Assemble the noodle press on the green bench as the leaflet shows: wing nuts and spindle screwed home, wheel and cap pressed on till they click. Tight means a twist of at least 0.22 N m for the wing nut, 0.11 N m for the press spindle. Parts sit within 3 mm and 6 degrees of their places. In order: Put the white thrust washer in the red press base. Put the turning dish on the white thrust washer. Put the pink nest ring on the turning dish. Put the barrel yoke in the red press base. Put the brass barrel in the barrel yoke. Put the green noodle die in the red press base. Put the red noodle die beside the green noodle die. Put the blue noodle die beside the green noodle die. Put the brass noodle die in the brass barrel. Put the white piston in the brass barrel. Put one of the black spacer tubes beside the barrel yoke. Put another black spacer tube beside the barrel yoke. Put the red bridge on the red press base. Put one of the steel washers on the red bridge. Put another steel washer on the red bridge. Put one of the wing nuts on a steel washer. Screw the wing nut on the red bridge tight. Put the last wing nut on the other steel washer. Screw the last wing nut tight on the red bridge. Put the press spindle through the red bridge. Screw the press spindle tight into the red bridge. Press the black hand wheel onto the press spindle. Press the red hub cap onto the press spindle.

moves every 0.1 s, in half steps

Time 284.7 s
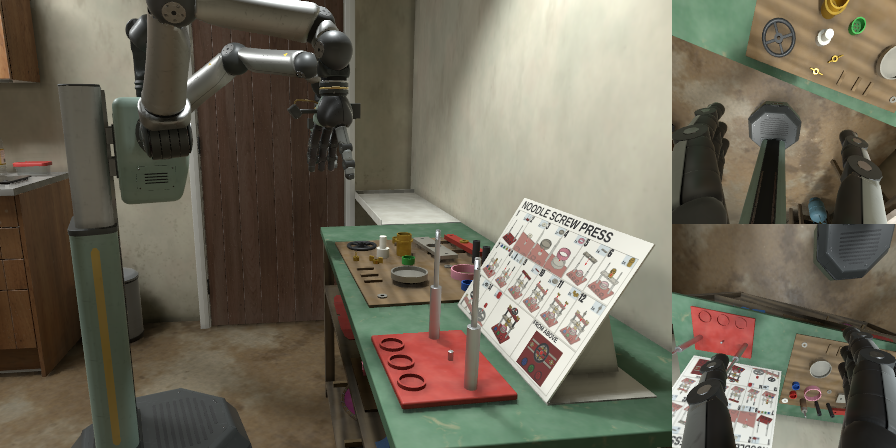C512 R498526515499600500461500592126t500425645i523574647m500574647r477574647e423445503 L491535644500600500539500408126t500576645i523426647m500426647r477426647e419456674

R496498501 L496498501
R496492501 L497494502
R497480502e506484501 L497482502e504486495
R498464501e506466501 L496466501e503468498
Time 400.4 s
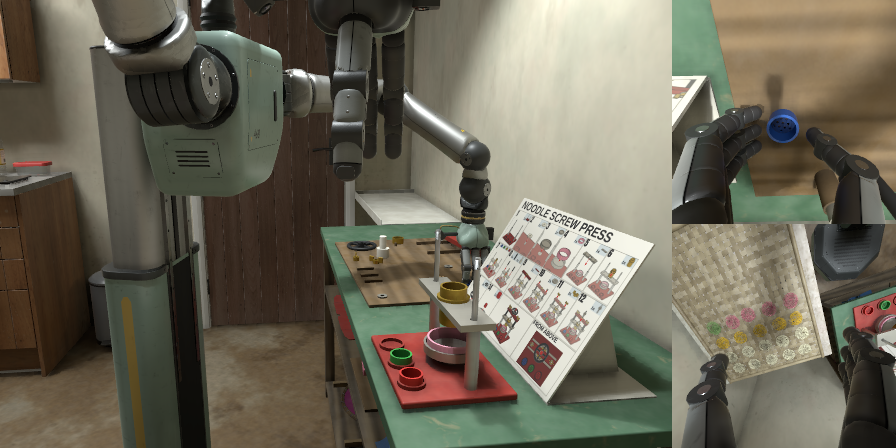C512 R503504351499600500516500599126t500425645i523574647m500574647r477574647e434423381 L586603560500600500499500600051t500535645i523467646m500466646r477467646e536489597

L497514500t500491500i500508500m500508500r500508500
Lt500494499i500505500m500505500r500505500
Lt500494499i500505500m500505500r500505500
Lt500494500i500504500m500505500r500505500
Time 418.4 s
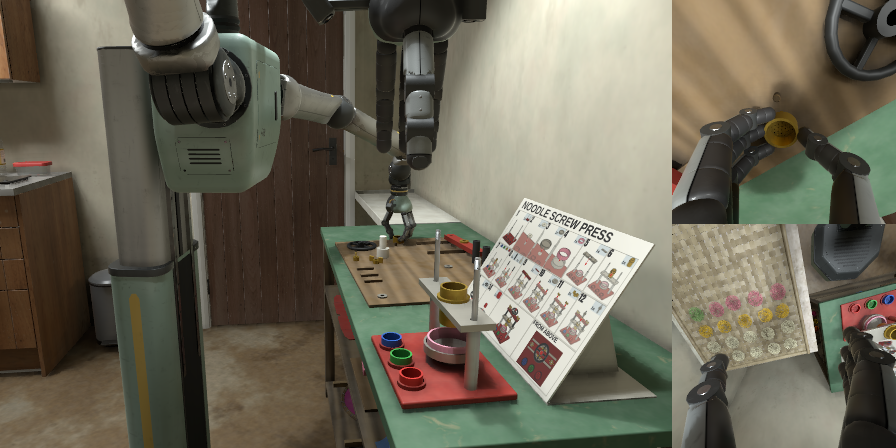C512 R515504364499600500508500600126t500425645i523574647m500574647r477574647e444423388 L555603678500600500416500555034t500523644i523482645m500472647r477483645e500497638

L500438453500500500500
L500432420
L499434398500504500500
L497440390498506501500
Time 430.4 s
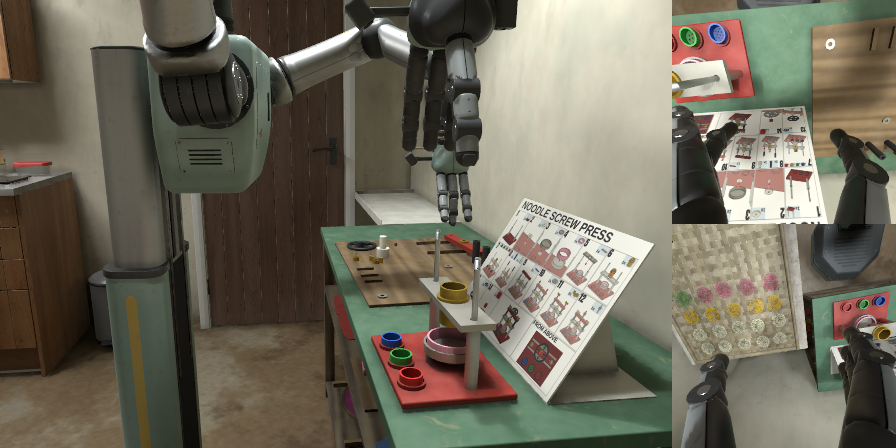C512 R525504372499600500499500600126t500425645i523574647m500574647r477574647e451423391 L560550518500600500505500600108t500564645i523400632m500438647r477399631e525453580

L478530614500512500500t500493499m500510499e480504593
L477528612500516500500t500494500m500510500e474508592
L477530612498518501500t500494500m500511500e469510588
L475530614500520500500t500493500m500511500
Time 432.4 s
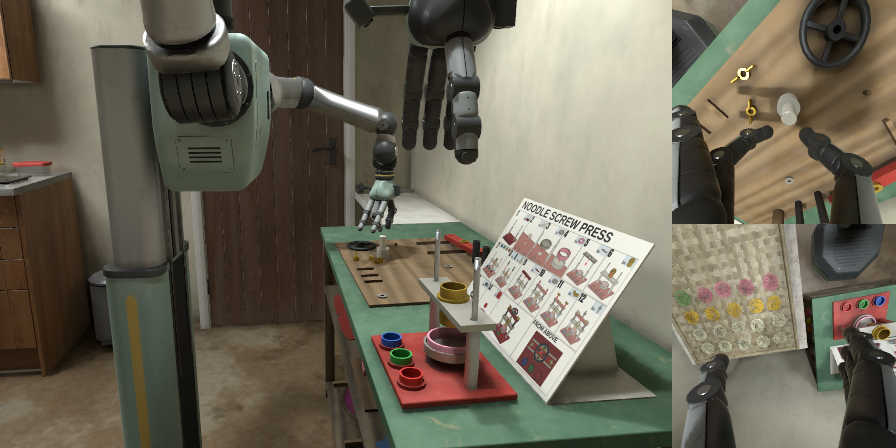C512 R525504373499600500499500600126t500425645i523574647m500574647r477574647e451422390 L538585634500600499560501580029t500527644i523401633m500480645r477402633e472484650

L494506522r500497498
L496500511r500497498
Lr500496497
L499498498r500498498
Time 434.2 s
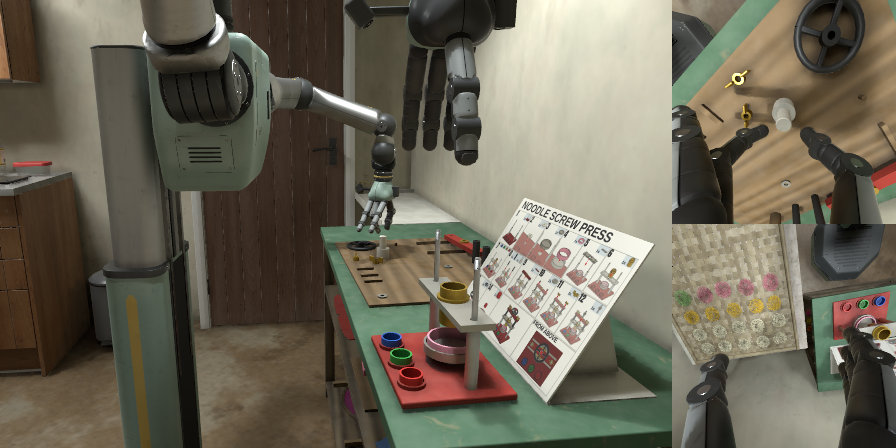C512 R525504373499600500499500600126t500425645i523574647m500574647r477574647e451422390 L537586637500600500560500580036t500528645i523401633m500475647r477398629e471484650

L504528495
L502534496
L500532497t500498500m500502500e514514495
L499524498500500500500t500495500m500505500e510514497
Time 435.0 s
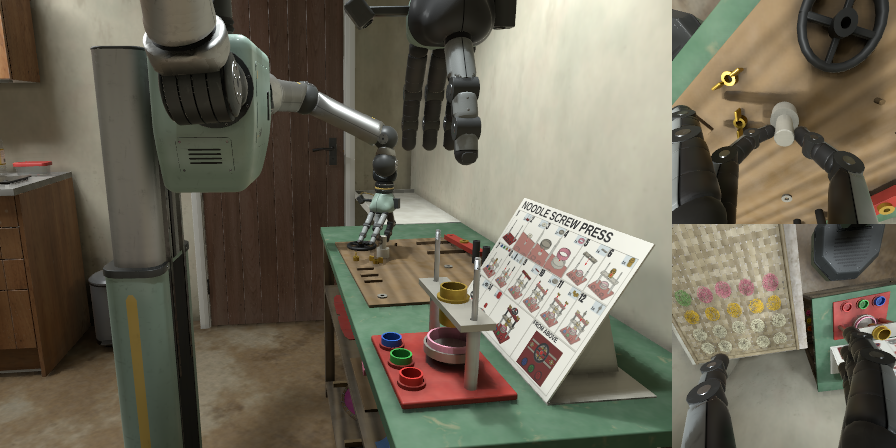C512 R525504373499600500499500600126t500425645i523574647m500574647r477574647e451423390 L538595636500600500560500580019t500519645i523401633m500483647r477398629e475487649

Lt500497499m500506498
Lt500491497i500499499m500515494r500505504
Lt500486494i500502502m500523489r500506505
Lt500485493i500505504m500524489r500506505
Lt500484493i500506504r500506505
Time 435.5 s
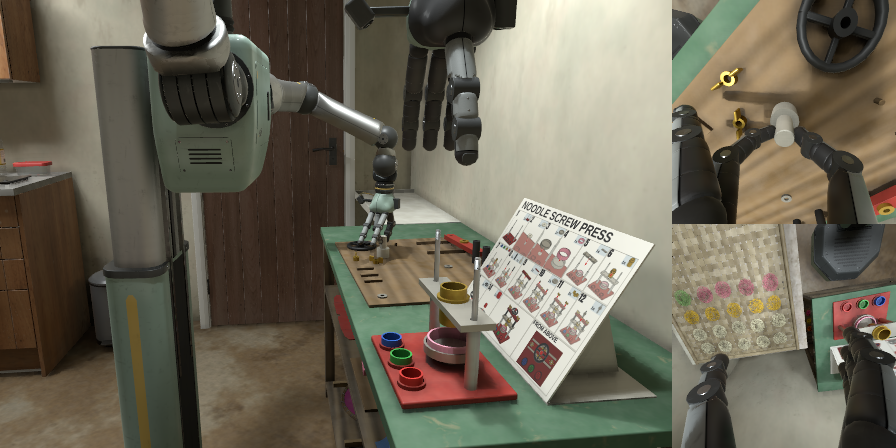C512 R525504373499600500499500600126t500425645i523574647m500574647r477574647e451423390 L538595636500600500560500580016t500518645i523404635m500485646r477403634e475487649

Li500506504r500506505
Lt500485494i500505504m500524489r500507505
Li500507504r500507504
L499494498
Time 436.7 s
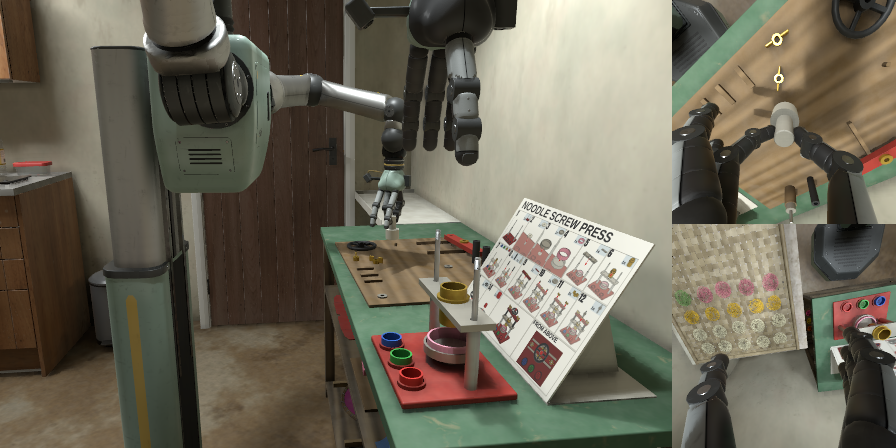C512 R525504373499600500499500600126t500425645i523574647m500574647r477574647e452423391 L543575616500600500557500582016t500518644i523421644m500484646r477420644e482480646

L520448407500488500500e559460466
L516454415498490501500e557456460
L512466433498492501500e545458464
L508476457500494500500e528474477
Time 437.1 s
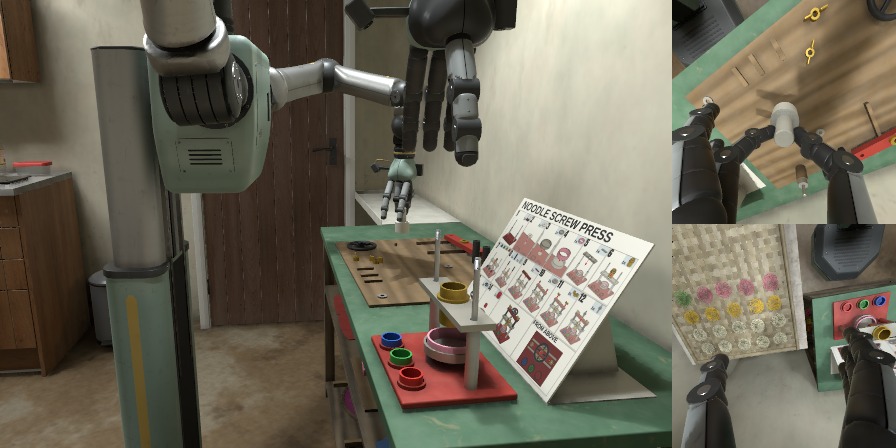C512 R525504373499600500499500600126t500425645i523574647m500574647r477574647e451423391 L547564594500600500549500587016t500518644i523422645m500484646r477420645e493471638

L503486480e516486485
R497498502 L499496496
hold
hold
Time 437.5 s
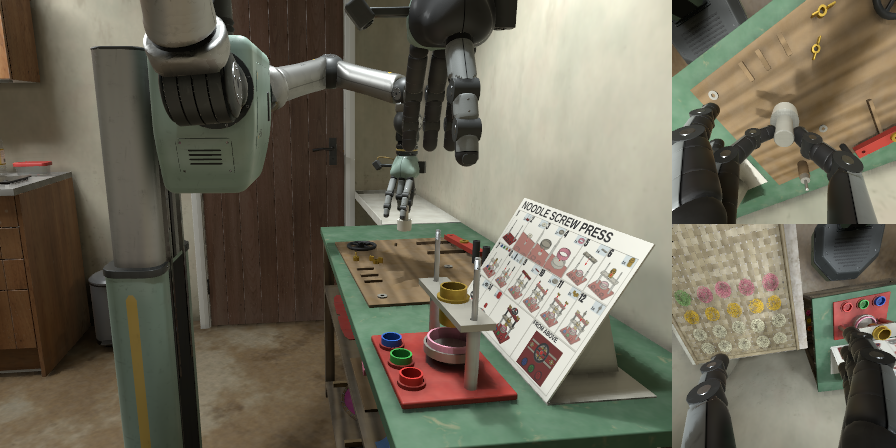C512 R525504373499600500499500600126t500425645i523574647m500574647r477574647e451423390 L548563591500600500548500588016t500518644i523422645m500484646r477420645e495469637

hold
hold
B500500496
B500501485
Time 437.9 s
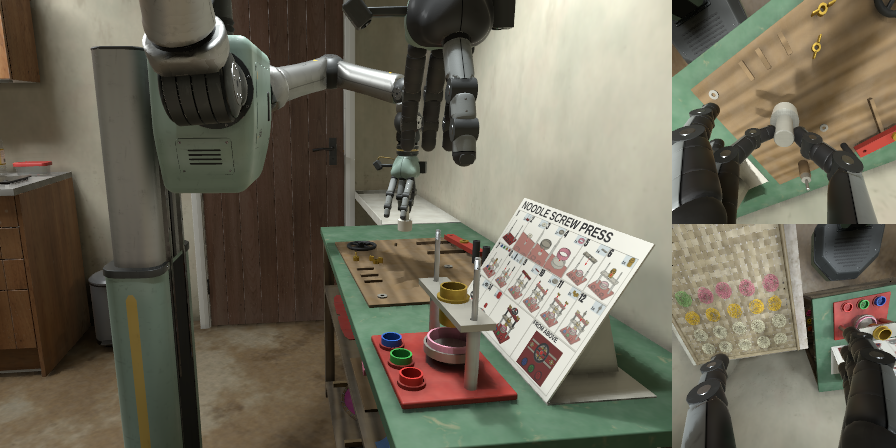C512 R523504372499600500500500600126t500425645i523574647m500574647r477574647e451423390 L549563590500600500549500587016t500518644i523422645m500484646r477420645e495469637

B500503470
B499505455
B499506443
B500507435
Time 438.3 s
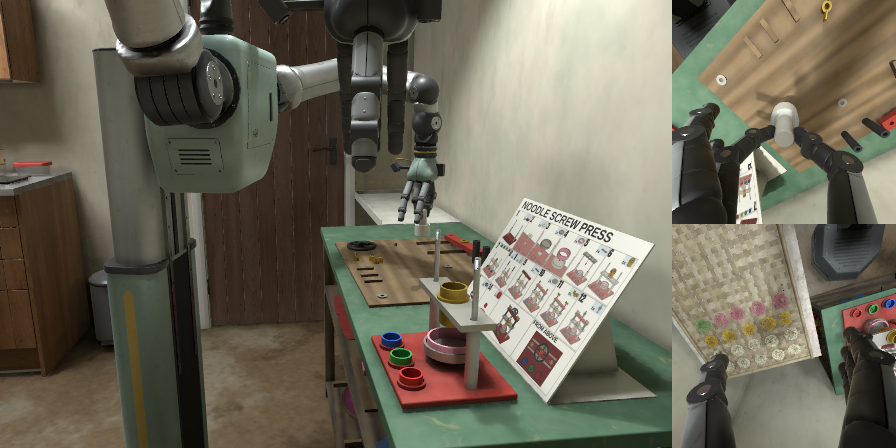C512 R506504363499600500512500599126t500425645i523574647m500574647r477574647e435423391 L558563577500600500560500580016t500518644i523422645m500484646r477420645e511469629

B500507433
B499507432
B499506437
B500505445
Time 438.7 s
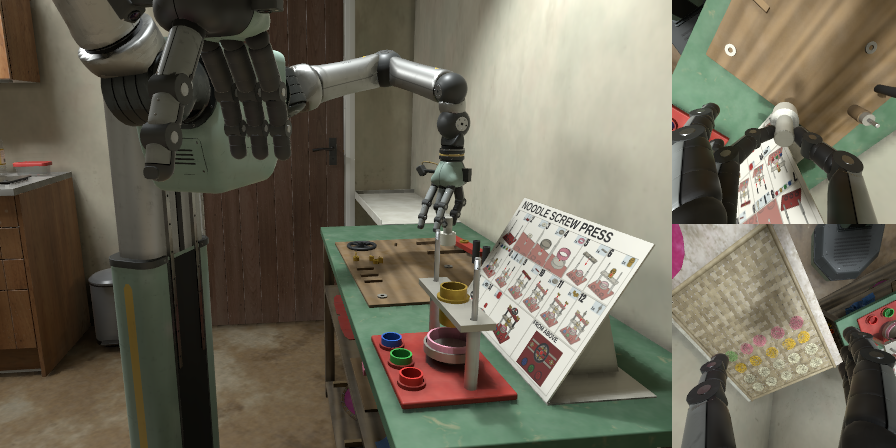C512 R471504353499600501534500594126t500425645i523574647m500574647r477574647e411423395 L570562550500600500576500565016t500518644i523422645m500484646r477420645e534469613

B500504456
B499503470
B499502486
hold
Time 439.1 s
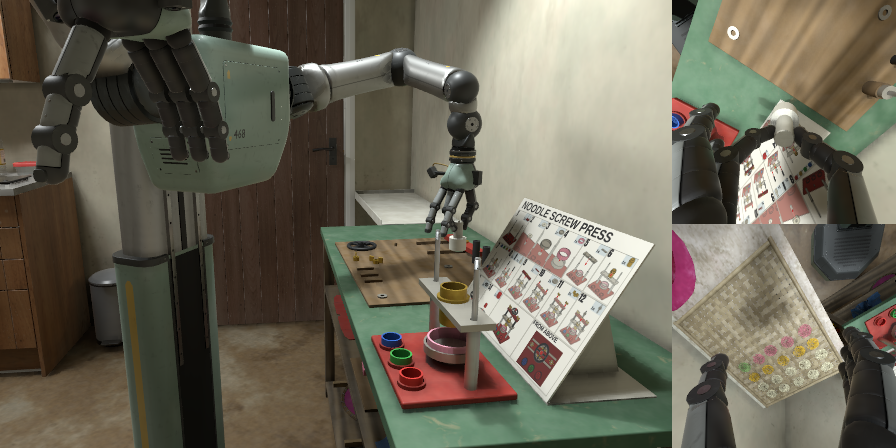C512 R459504351500600501541499591126t500425645i523574647m500574647r477574647e400423398 L572562540500600500581500559016t500518644i523422645m500484646r477420645e543469604

hold
hold
hold
hold
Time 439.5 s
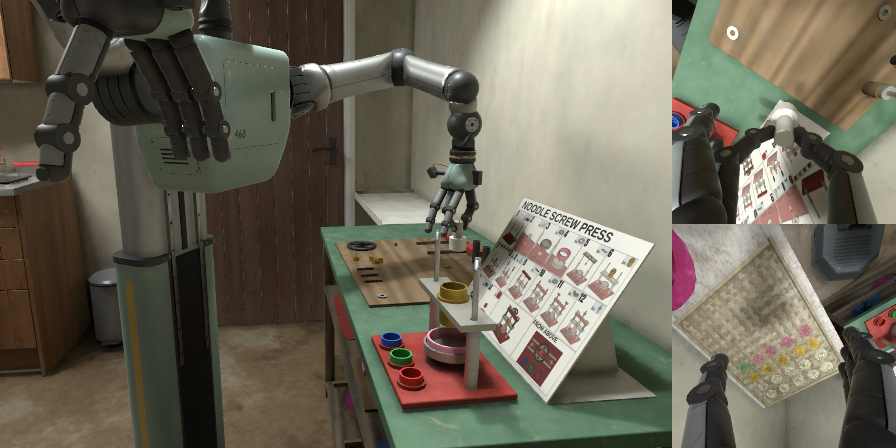C512 R460504351499600501541500591126t500425645i523574647m500574647r477574647e401423398 L573563541500600500581500559016t500518644i523422645m500484646r477420645e543469604

hold
hold
L503478488
L506458471e507466470
L505440446500496500500e512448449
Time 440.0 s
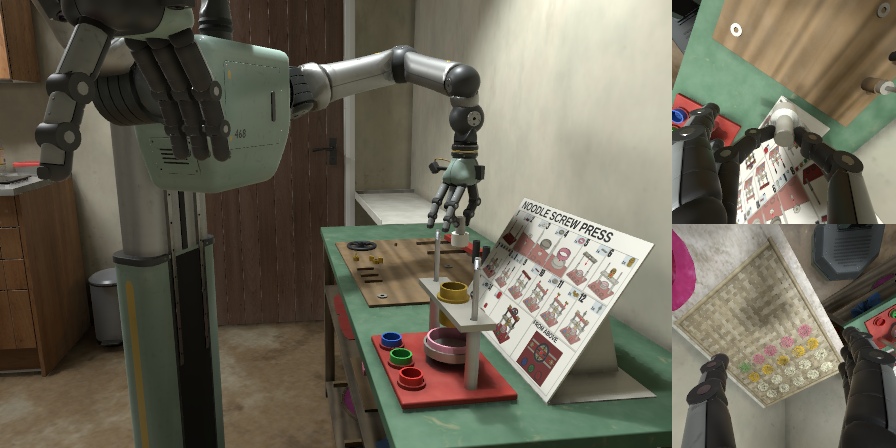C512 R460504352499600501541500591126t500425645i523574647m500574647r477574647e401423398 L573559539500600500580500559016t500518644i523422645m500484646r477420645e544465601

L501432422500494500500e513438430
L489442403500492500500e514440412
L477458392500488500500e516458408
L467472390500486500500e517476407
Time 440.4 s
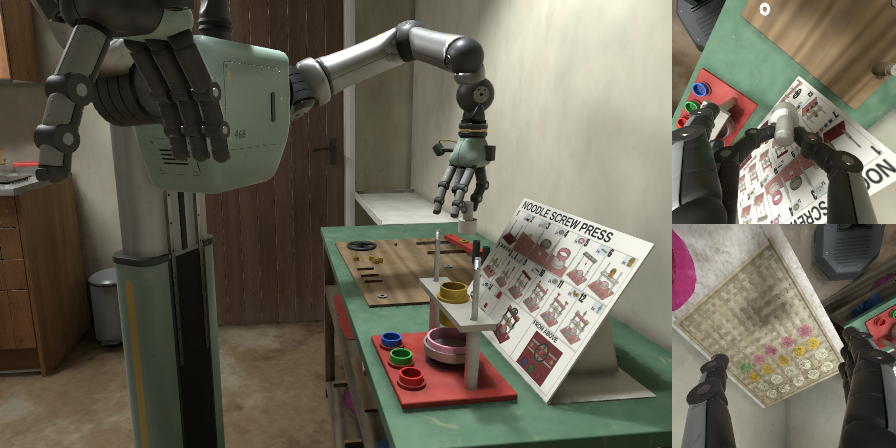C512 R460504351499600501541500591126t500425645i523574647m500574647r477574647e401423398 L571546517500600500576500565016t500518644i523422645m500484646r477421645e547454584

L463484390500484500500e510474400
L460490390499484498500e502472396
L457492390499484498500e500484397
L457498390498486501500e500500397
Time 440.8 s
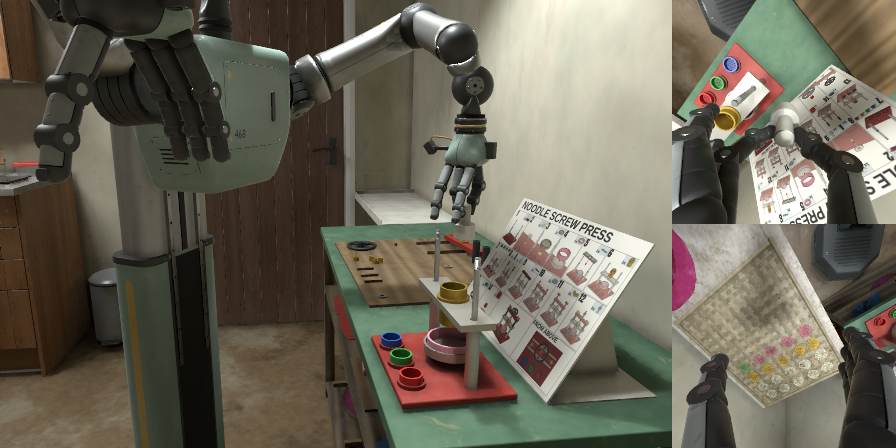C512 R460504351499600501541500591126t500425645i523574647m500574647r477574647e401423398 L563544492501600500568499573016t500518644i523422645m500484646r477421645e548449561

L457504392498488501500e496508398
L459510403499490498500
L464516415499494498500
L472524436
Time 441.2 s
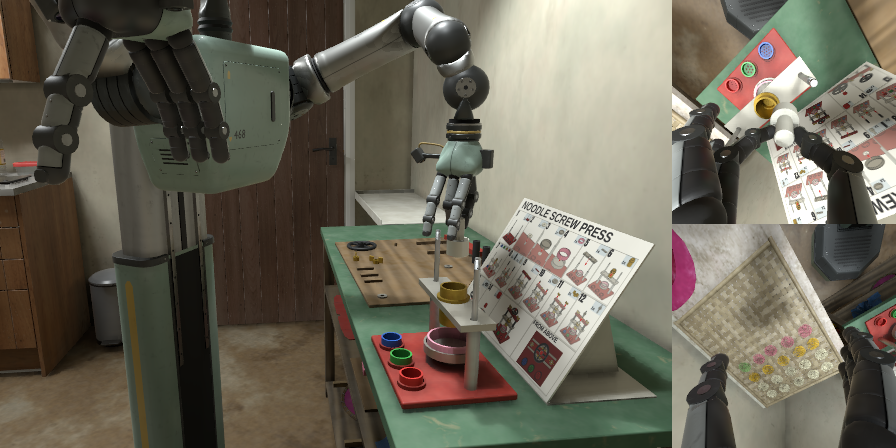C512 R460504351499600501541500591126t500425645i523574647m500574647r477574647e401423399 L554546470500600501562499578016t500518644i523422645m500484646r477421645e546451540

L479530456
L489526478
L495520494
hold
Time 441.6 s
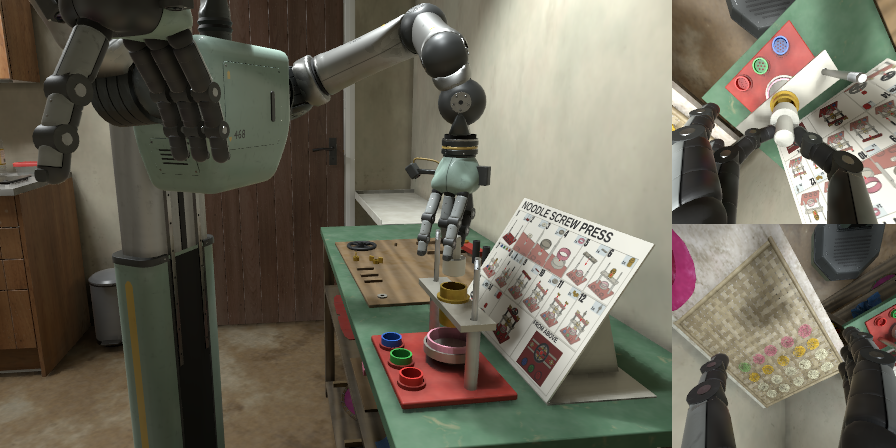C512 R460504351499600501541500591126t500425645i523574647m500574647r477574647e401423399 L551552463500600500562500578016t500518644i523422645m500484646r477421645e546455533

hold
L500498503
hold
hold
hold
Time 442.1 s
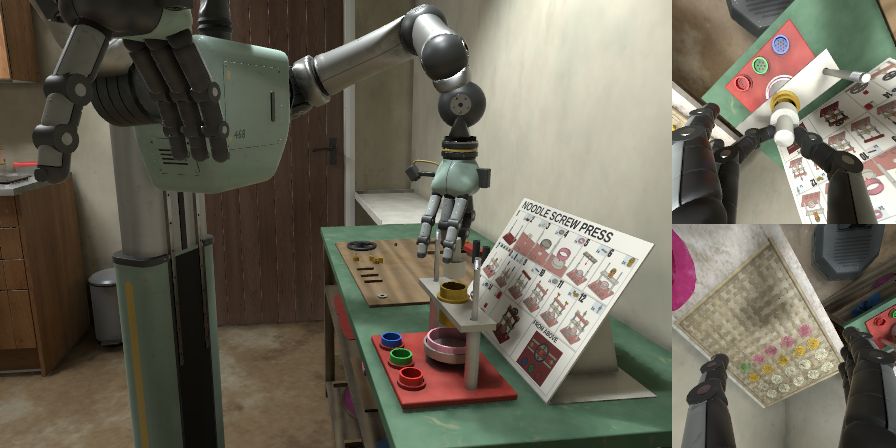C512 R460504351499600501541500591126t500425645i523574647m500574647r477574647e401423399 L551553463500600500562500578016t500518644i523422645m500484646r477421645e546456533

L499498506
hold
L499498506
hold
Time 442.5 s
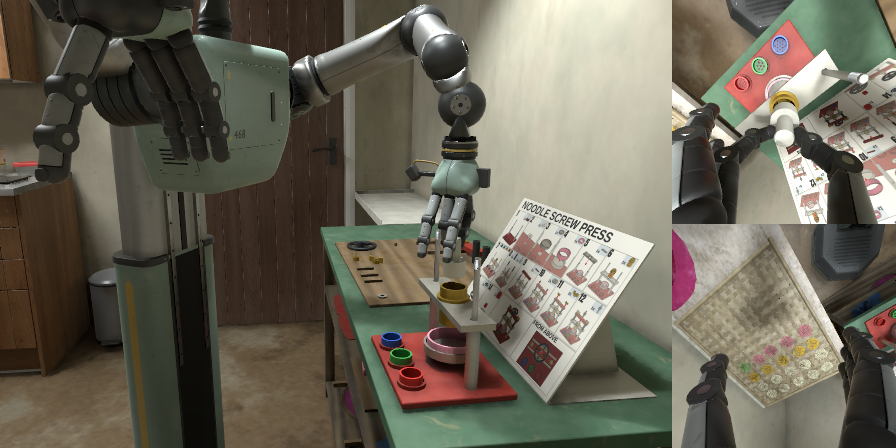C512 R460504351499600501541500591126t500425645i523574647m500574647r477574647e401423399 L551553463500600500562500578016t500518644i523422645m500484646r477421645e546456534

hold
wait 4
L500510503497500502500
L501522502496500505500
L502522503
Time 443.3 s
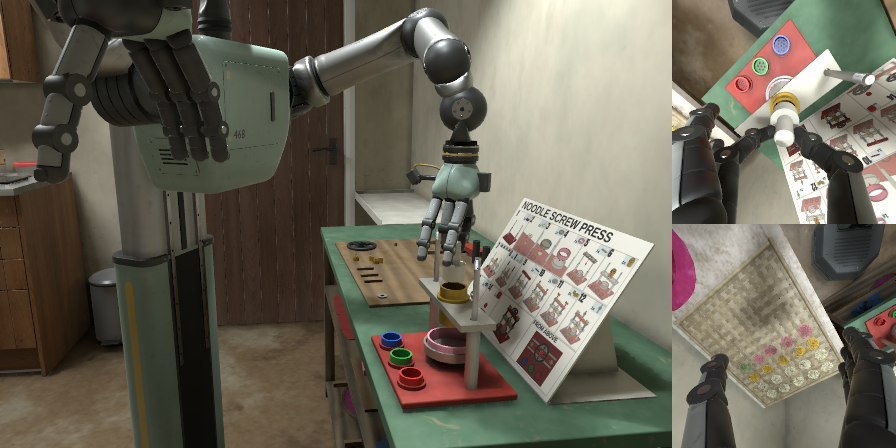C512 R460504351499600501541500591126t500425645i523574647m500574647r477574647e401423399 L551555463498600499562502578016t500518644i523422645m500484646r477421645e547458534

L500518503498500501500
L497514502
L498512504
hold
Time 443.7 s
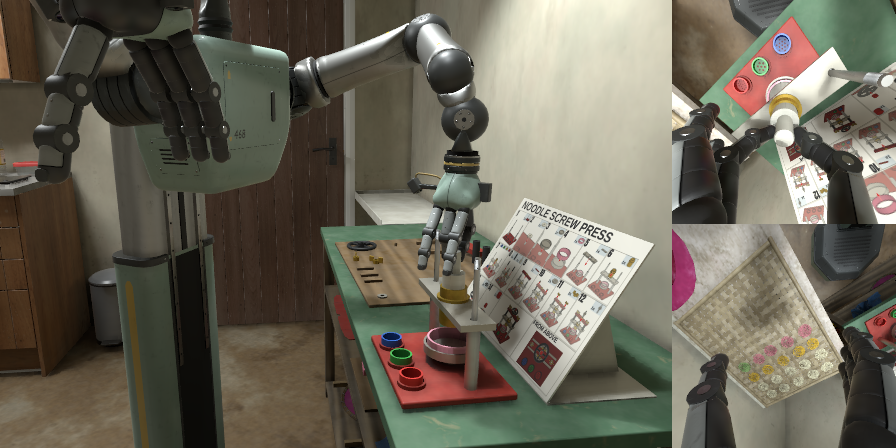C512 R460504351499600501541500591126t500425645i523574647m500574647r477574647e401423399 L551559463498600498562503578016t500518644i523422645m500484646r477421645e548460534

hold
hold
L498514501e500504493
L498530501e502514489
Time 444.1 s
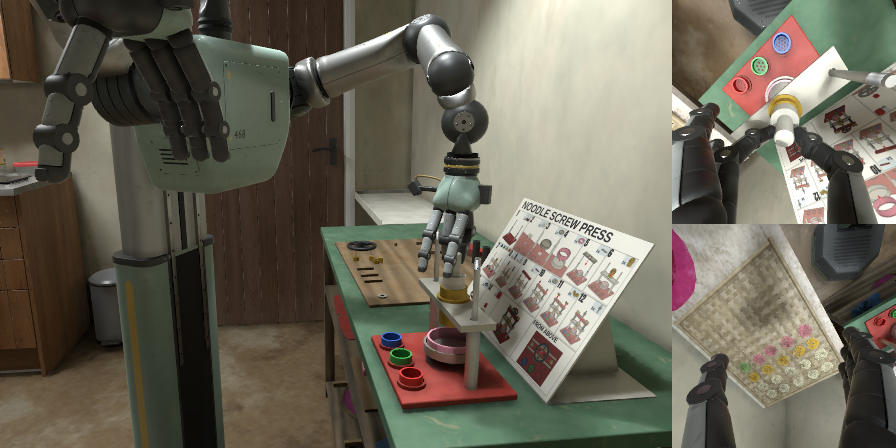C512 R460504351499600501541500591126t500425645i523574647m500574647r477574647e401423398 L551560463498600498562503578016t500518644i523422645m500484646r477421645e548460534

L498536504e504522492
L500534503t500489496i500501500m500518493e504524492
L500524503t500496499i500501500m500506498e502516493
L498514504t500501500i500499500m500499500
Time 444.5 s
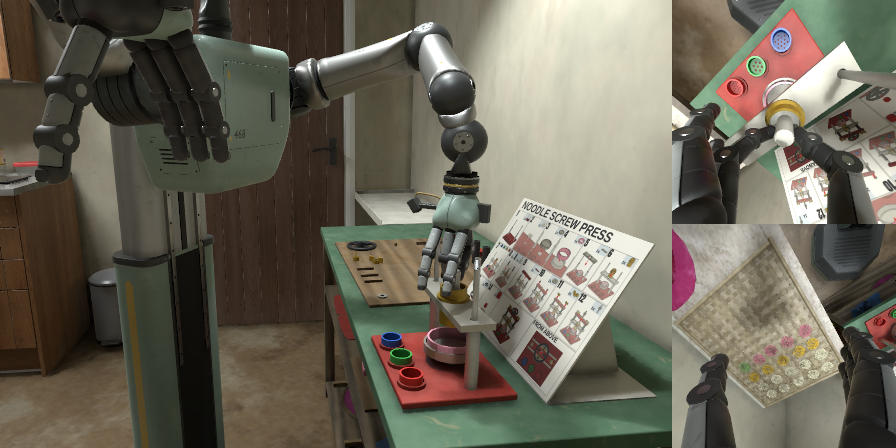C512 R460504351499600501541500591126t500425645i523574647m500574647r477574647e401423398 L552568463498600498562503578017t500518645i523423645m500484646r477421645e549465532

L498506504i500499500
Lt500501500
Lt500501500m500500499
Lt500504500m500498499
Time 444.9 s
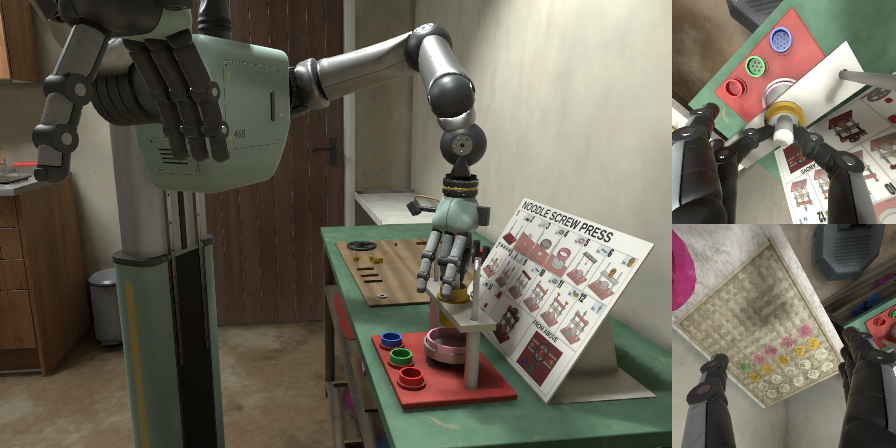C512 R460504351499600501541500591126t500425645i523574647m500574647r477574647e400423398 L551569463498600498562503578020t500519645i523421645m500482647r477421645e549465532

Lt500507500i500492496m500494500r500492496
Lt500509500i500486492m500494500r500487492
Lt500509500i500486492m500496500r500487492
Lt500504500i500487491r500488492
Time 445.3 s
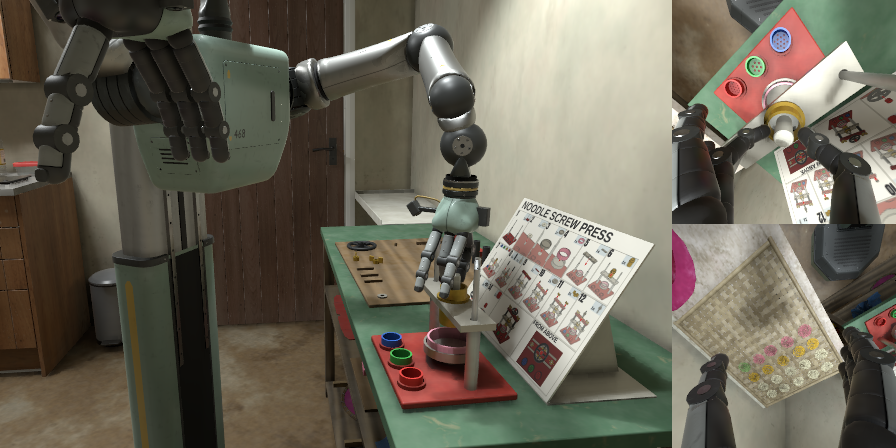C512 R460504351499600501541500591126t500425645i523574647m500574647r477574647e401423398 L551569463498600498562503578033t500526644i523410639m500476646r477410639e549465532

L498498501t500500501i500489492r500489491
Li500492493r500492493
Lt500498500i500495496
Lr500498498
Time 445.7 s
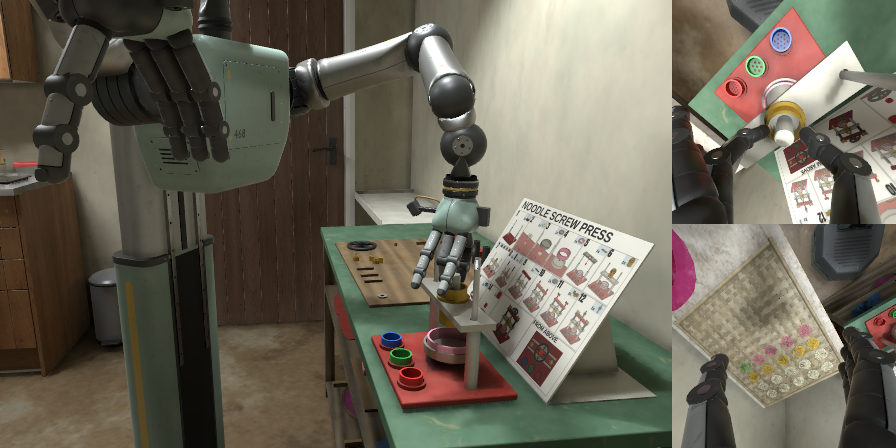C512 R460504351499600501541500591126t500425645i523574647m500574647r477574647e401423398 L551569463498600498562503578033t500527645i523398630m500476646r477403634e549465532

Lt500499500r500495496
hold
L500494503t500501500m500498500
L500476503
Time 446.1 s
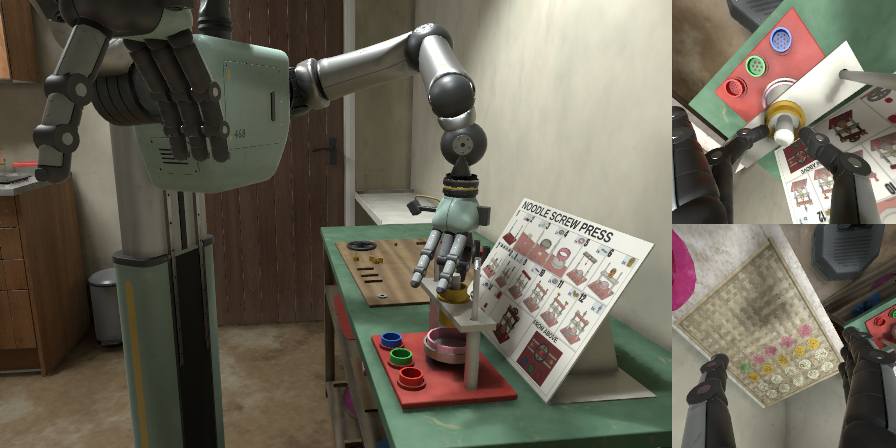C512 R460504351499600501541500591126t500425645i523574647m500574647r477574647e401423398 L551569463498600498562503578033t500526645i523398630m500476646r477399631e549465532

L500454507r500498498
L505444526t500501500
L512442549500498500500
L524448579502494499500r500498498
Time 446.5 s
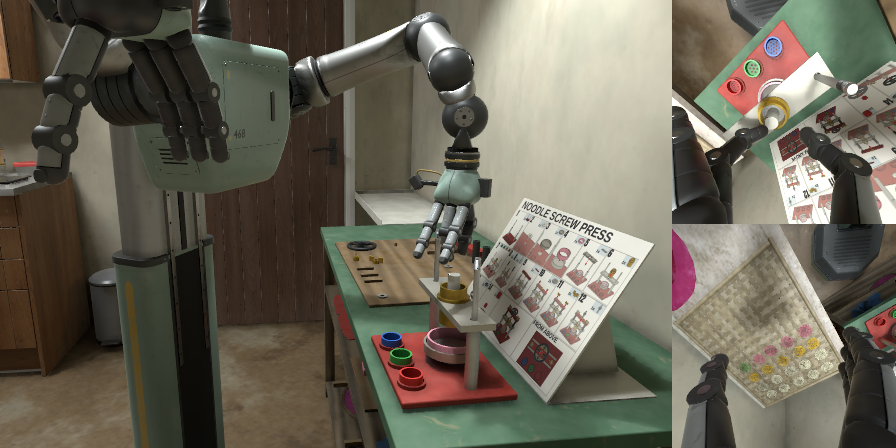C512 R460504351499600501541499591126t500425645i523574647m500574647r477574647e400423398 L553558468498600498562503579036t500527645i523398630m500474646r477399631e549458540

L533456600502488499500e505468586
L535464614502482499500e502474596
L534472615502476499500e499486598
L537478615503470500500r500497497e496496598
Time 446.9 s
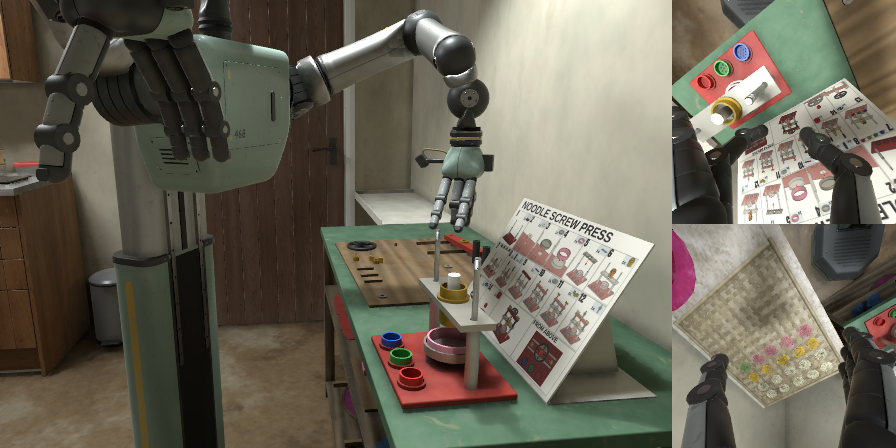C512 R460504351499600501541500591126t500425645i523574647m500574647r477574647e401423398 L562549495500600499548501588036t500527645i523398630m500474646r477399631e550453562

L537484615503466500500e492502596
L538488617502460499500e488506597
L536492618500456500500e482512596
L538496617501454502500e479516588
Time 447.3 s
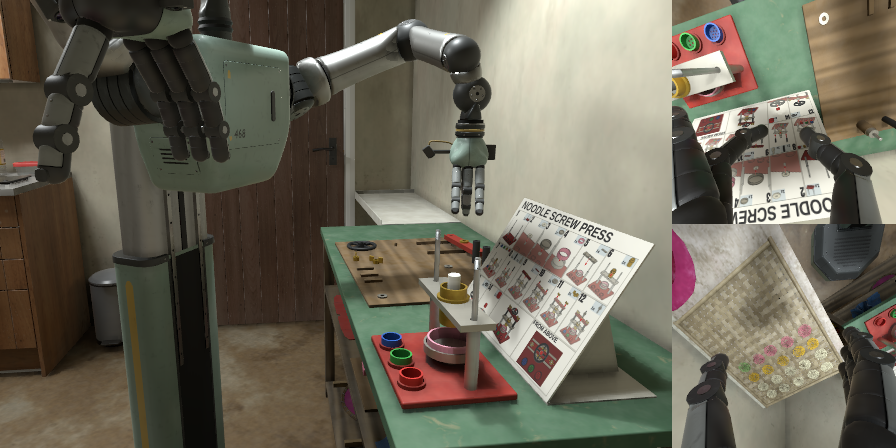C512 R460504351499600501541499591126t500425645i523574647m500574647r477574647e401423398 L570547520500600499519501598036t500527645i523398630m500474646r477399631e547454585

L539504618503450500500e477520582
L539510616502448499500
L538516614500450500500
L538524614502450499500
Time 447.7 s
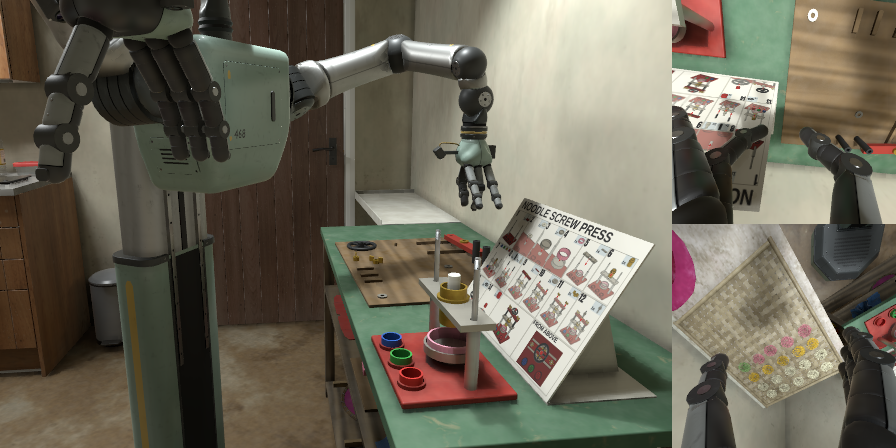C512 R460504351499600501541500591126t500425645i523574647m500574647r477574647e401423398 L578549542500600499485501599036t500527645i523398630m500474646r477399631e541460603

L539530611502450499500e475530554
L537538610502450499500e478530544
L538542607502452499500e480534540
L537546605502456499500e484532532
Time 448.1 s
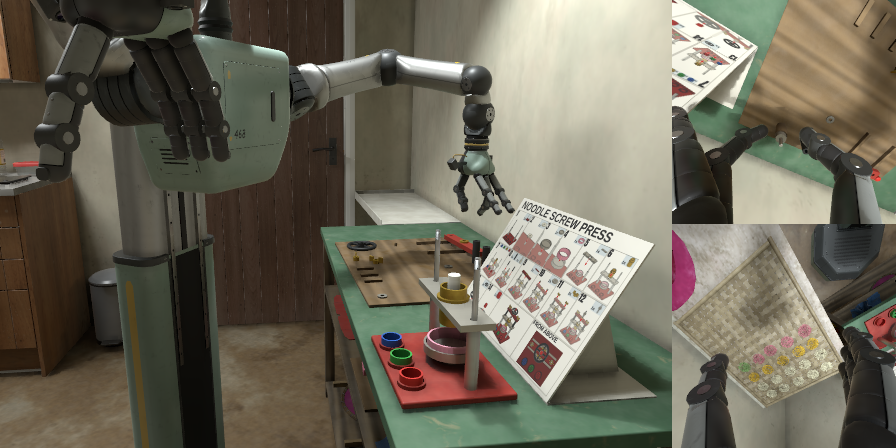C512 R460504352499600501541500591126t500425645i523574647m500574647r477574647e401423398 L587557566500600500449500586036t500527645i523398630m500474646r477399631e535468615

L535548604500460500500
L535552604500464500500
L536554601502468499500
L536554598502474499500
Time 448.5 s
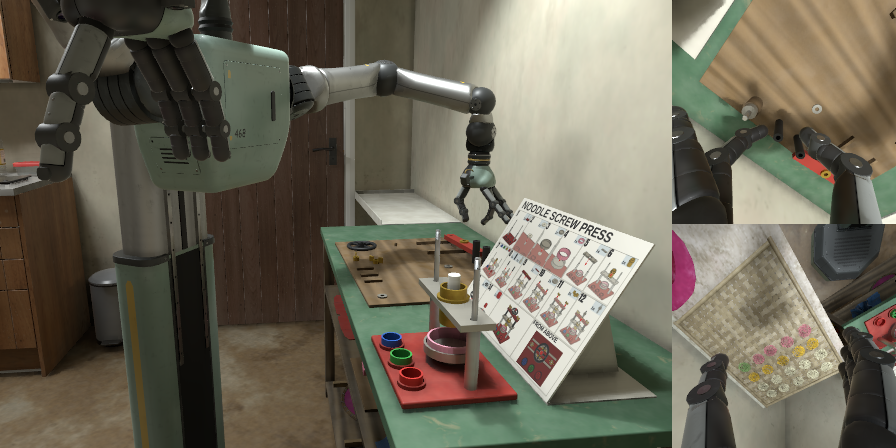C512 R460504352499600501541500591126t500425645i523574647m500574647r477574647e401423398 L597571592499600499425500567036t500527645i523398630m500474646r477399631e533475619

L536554598502480499500e509534496
L533552590502486499500e511536494
L527546580500492497500e513536490
L524538565e515528486
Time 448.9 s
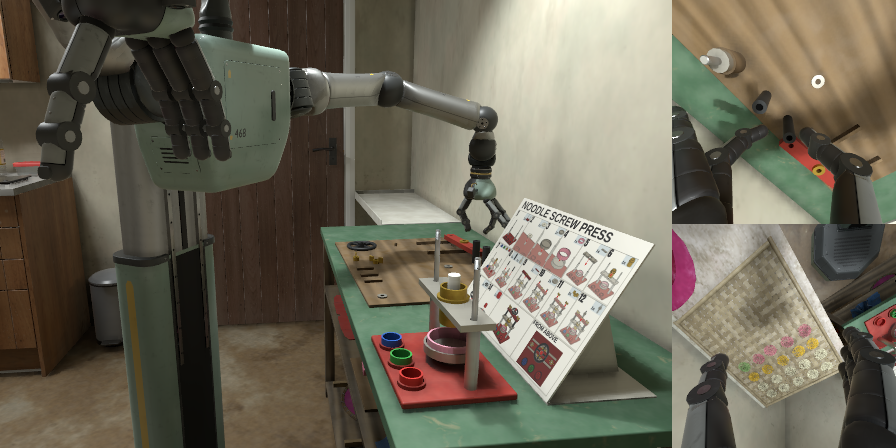C512 R460504352499600501541500591126t500425645i523574647m500574647r477574647e401423398 L604582611499600499419500559036t500527645i523398630m500474646r477399631e535482618

L517530550e516524481
L511518532
L504510519502500499500
L502504509
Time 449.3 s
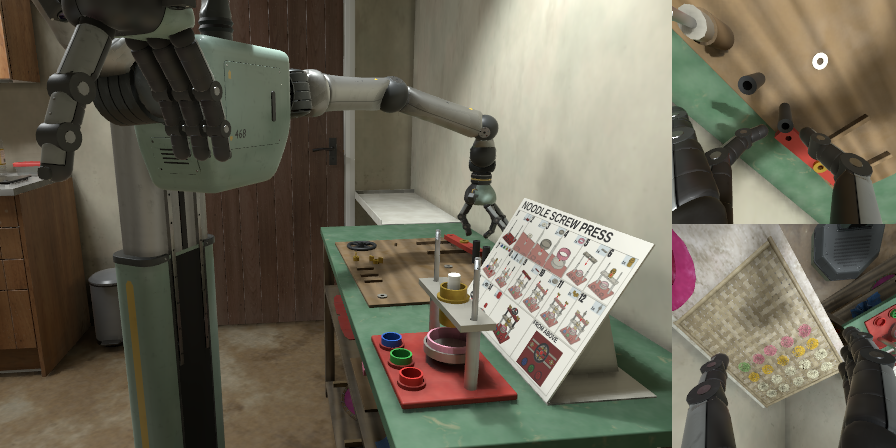C512 R460504352499600501541500591126t500425645i523574647m500574647r477574647e401423398 L607586617500600499419500559036t500527645i523398630m500474646r477399631e538486615

hold
hold
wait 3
L496498498
L496498495
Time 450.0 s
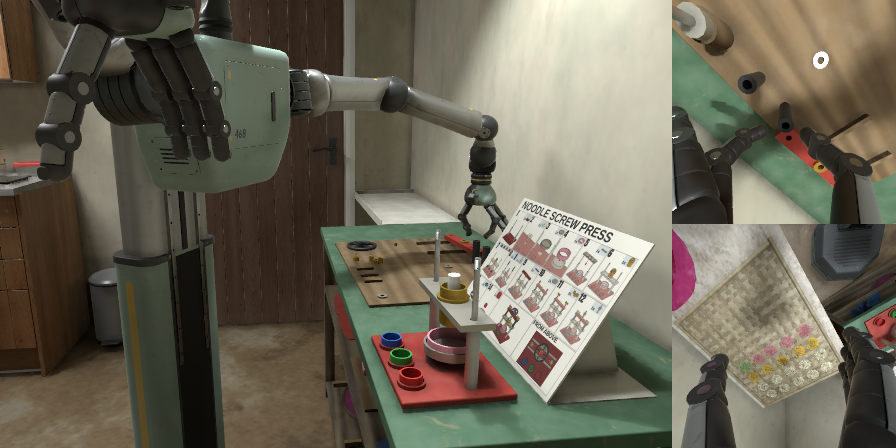C512 R460504352499600501541500591126t500425645i523574647m500574647r477574647e401423398 L607587617500600500419500559036t500527645i523398630m500474646r477399631e538486615

hold
hold
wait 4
L496520505
L496542508
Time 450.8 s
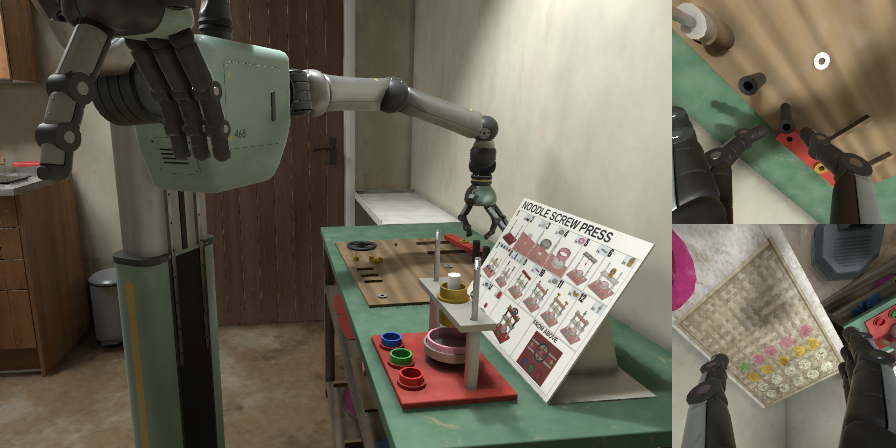C512 R460504352499600501541500591126t500425645i523574647m500574647r477574647e401423398 L607588617500600500419500559036t500527645i523398630m500474646r477399631e538487615

L498554507
L498552504t500498500m500501500r500498498
L497538500t500495500m500504500
L497522500t500492500m500508500
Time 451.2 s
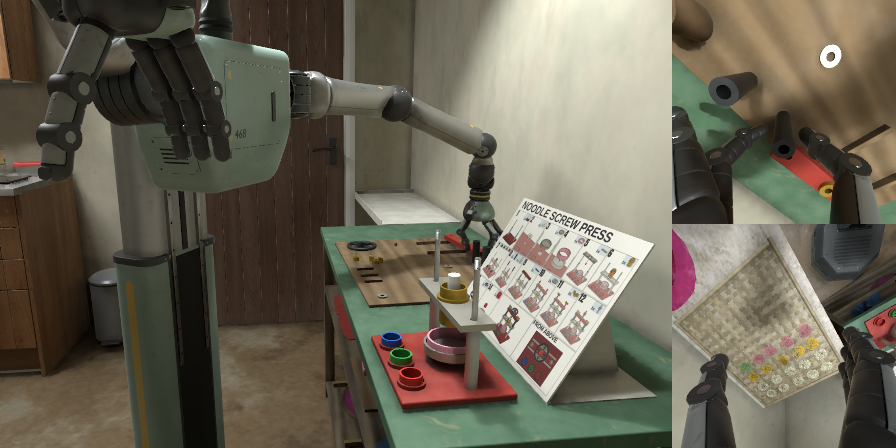C512 R460504352499600501541500591126t500425645i523574647m500574647r477574647e401423398 L607600618499600500420500559033t500526645i523398630m500475646r477400631e540493612

L497508500t500489500m500510500
Lt500498500m500502500
Lt500493498i500502501m500510497r500499499
Lt500488495i500505504m500518492r500502502
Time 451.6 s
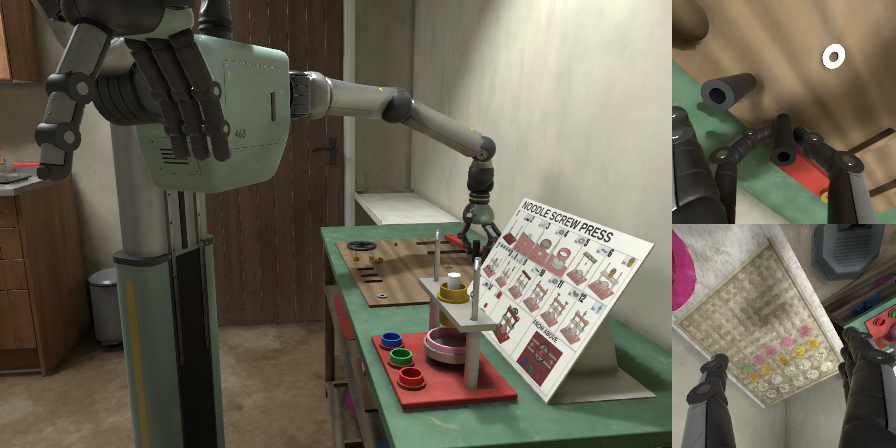C512 R460504352499600501541500591126t500425645i523574647m500574647r477574647e401423398 L606601618500600500419500559021t500520645i523398630m500481646r477400632e540493612

Lt500484493i500506505m500523490r500505504
Lt500485494i500506505m500521491r500507505
Li500506505r500507505
Li500507505r500507505
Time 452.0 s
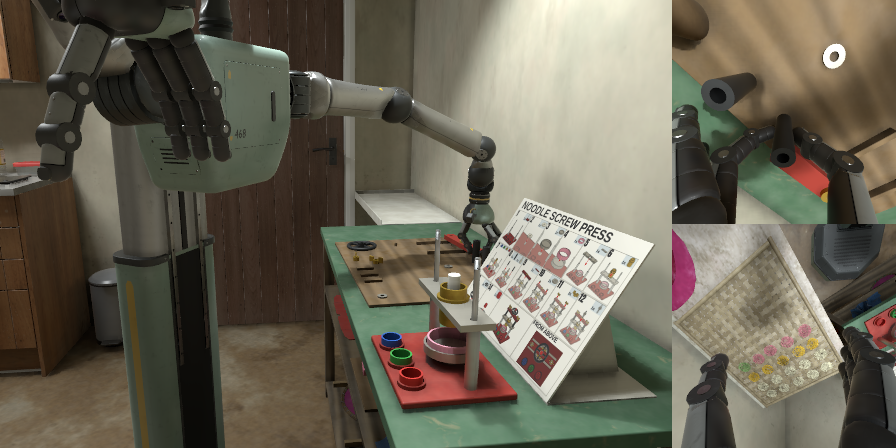C512 R460504352499600501541500591126t500425645i523574647m500574647r477574647e401423398 L607601618500600500419500559016t500517644i523405636m500484645r477408637e540493612

Li500507505m500521491r500507504
hold
L497494500i500504503r500504502
L497474500r500505503
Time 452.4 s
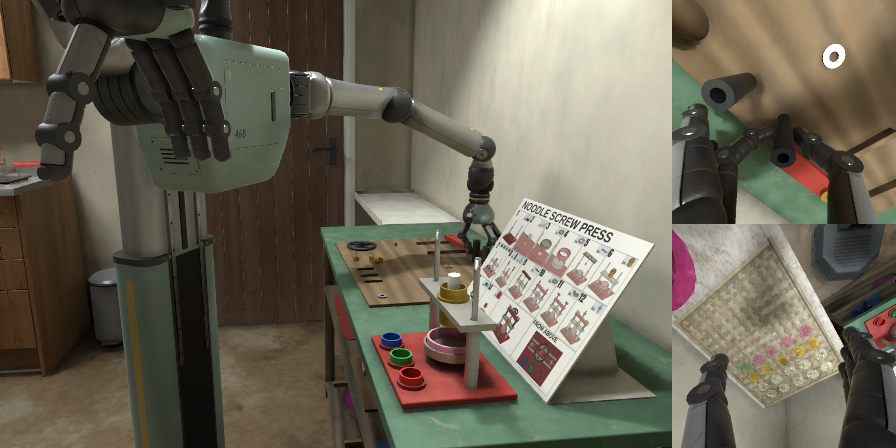C512 R460504352499600501541500591126t500425645i523574647m500574647r477574647e401423398 L607601618500600500419500559016t500517644i523412640m500484645r477414641e540493612

L498450497i500501500r500506503
L491430484i500499499r500504502
L483420468
L474418445500502500500r500502501
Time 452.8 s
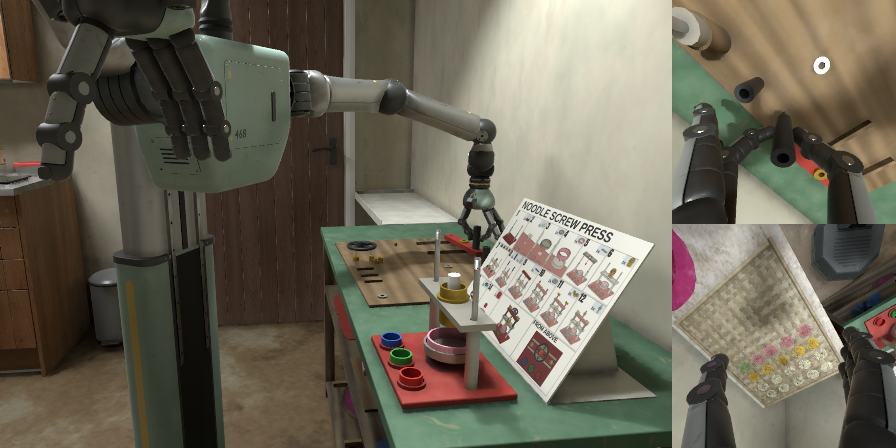C512 R460504352499600501541500591126t500425645i523574647m500574647r477574647e401423398 L605587614500600500419500559016t500517644i523416643m500484645r477420644e536487617

L465422424501504502500
L463426410501506502500
L462432406498508501500
L461438402498510501500e499474498
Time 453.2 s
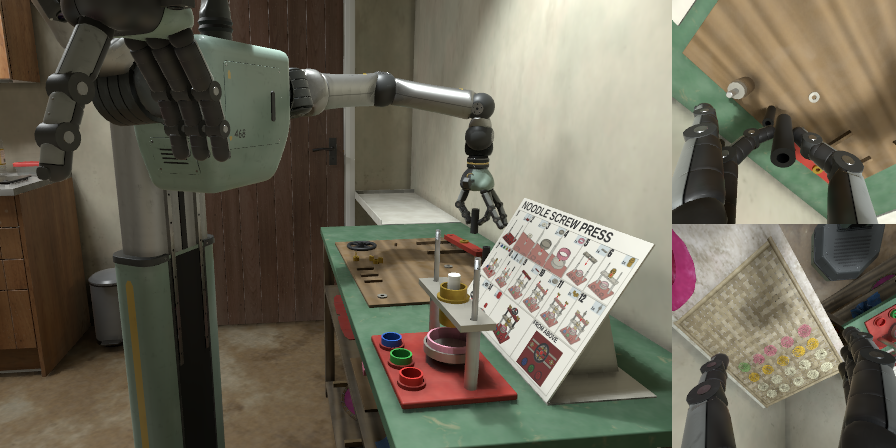C512 R460504352499600501541500591126t500425645i523574647m500574647r477574647e401423398 L599573599501600500422500562016t500517644i523416643m500484645r477421645e531482622

L460442400500512503500e511466484
L461448399500514503500e518458474
L463452395498516501500e520456470
L464456392500518500500e524456462
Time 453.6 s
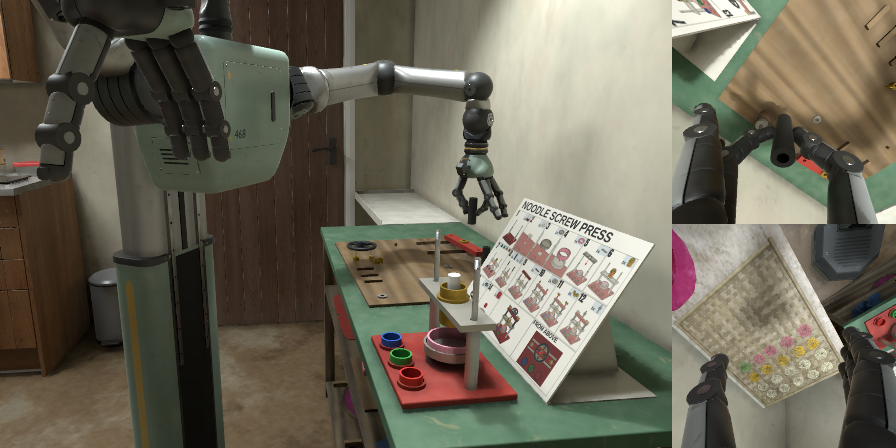C512 R460504352499600501541500591126t500425645i523574647m500574647r477574647e401423398 L590559574500600500429500571016t500517644i523416643m500484645r477421645e534473618

L464460392500518500500e528458454
L467464392498518501500e530452443
L467468390498520501500e532454433
L469472388498520501500e533462428
